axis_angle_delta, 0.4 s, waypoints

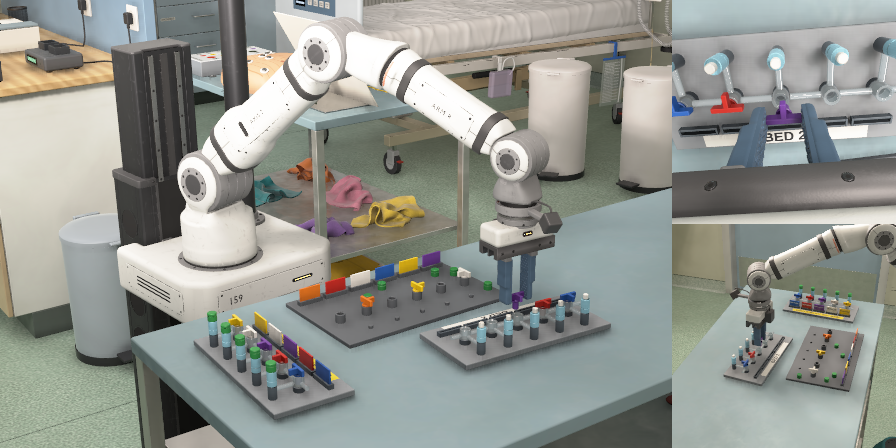R 693 141 934, 0 0 -100, -18 -98 0, 29. Base. Camera 1714 -1031 1604, -74 59 -34, 63 77 -3

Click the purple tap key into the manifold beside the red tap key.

position: 0.3 0.2 -0.2; rotation: 0.29 -0.96 0.05 0.3; gripper: 0.0
base: 0.0 0.0 0.0
